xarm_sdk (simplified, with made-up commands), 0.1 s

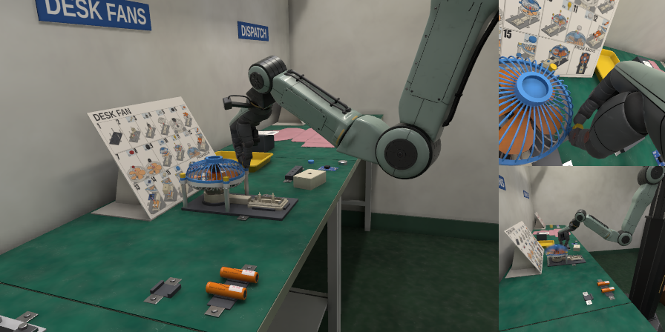R 591 -181 908, 3 -3 -100, 70 -71 5, 0, tips 20 42 148, 23 68 150, 8 54 75, -13 51 67. Base. Camera 180 750 1156, 38 -89 -25, -92 -38 -6
arm.set_servo_cartesian([591.4, -180.7, 908.1, 177.3, 0.1, 44.5])
arm.set_gripper_position(0)
arm.move_thumb(19.7, 42.5, 148.1)
arm.move_index(22.6, 68.3, 150.1)
arm.move_middle(8.3, 53.9, 75.1)
arm.move_ring(-13.5, 51.4, 67.4)
base.move(0.0, 0.0, 0.0)

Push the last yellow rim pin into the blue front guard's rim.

arm.set_servo_cartesian([590.7, -180.2, 908.1, 177.3, 0.1, 44.5])
arm.move_thumb(22.7, 51.5, 146.1)
arm.move_index(23.6, 58.3, 147.1)
arm.move_middle(8.3, 53.9, 75.0)
arm.move_ring(-13.5, 51.4, 67.5)
